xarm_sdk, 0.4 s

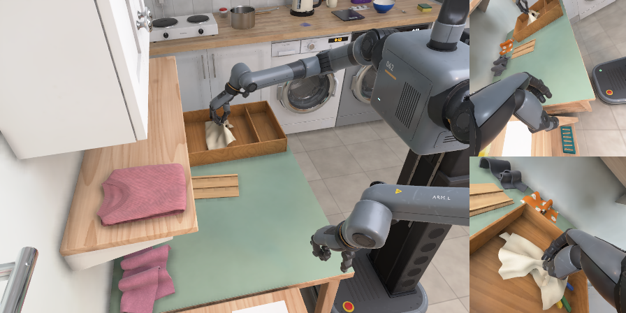R 583 -449 919, -4 0 -100, 100 1 -4, 0, tips 17 45 121, 24 57 124, 6 57 124, -13 53 121. L 393 296 962, -10 19 -98, -43 88 21, 43, tips 17 -17 124, 26 -77 125, 6 -76 125, -13 -40 67. Base. Camera 681 720 1699, -9 -76 -64, -99 16 -5
right.set_servo_cartesian([582.8, -449.1, 918.8, -177.9, 0.0, 90.8])
right.set_gripper_position(0)
right.move_thumb(16.7, 45.2, 120.8)
right.move_index(24.4, 57.3, 124.3)
right.move_middle(5.6, 56.5, 123.5)
right.move_ring(-13.1, 52.7, 120.8)
left.set_servo_cartesian([393.2, 296.0, 962.3, 167.9, -0.2, -153.8])
left.set_gripper_position(379)
left.move_thumb(16.7, -17.1, 123.7)
left.move_index(26.2, -76.5, 125.0)
left.move_middle(5.6, -76.2, 124.9)
left.move_ring(-13.1, -40.2, 66.8)
base.move(0.0, 0.0, 0.0)

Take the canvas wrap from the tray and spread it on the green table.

right.set_servo_cartesian([610.9, -450.4, 940.8, -177.0, -0.3, 90.8])
right.move_thumb(19.9, 61.4, 113.3)
right.move_index(23.4, 43.7, 118.9)
right.move_middle(5.6, 52.0, 121.6)
right.move_ring(-13.2, 52.6, 120.8)
left.set_servo_cartesian([393.0, 296.2, 962.2, 167.9, -0.2, -153.8])
left.set_gripper_position(376)
left.move_thumb(16.8, -16.8, 123.7)
left.move_index(26.0, -77.0, 124.9)
left.move_middle(5.6, -76.1, 125.0)
left.move_ring(-13.2, -40.0, 66.7)
